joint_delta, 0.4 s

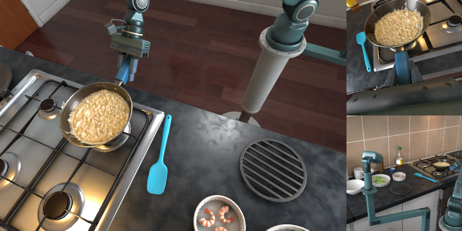R joints 54 43 80 -38 26 -31, 492 -404 98, 65 4 -76, 6 -100 0, 29. Camera 795 -27 601, -42 -29 -86, -48 87 -6

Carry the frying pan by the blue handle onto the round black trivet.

R508491507482482502471
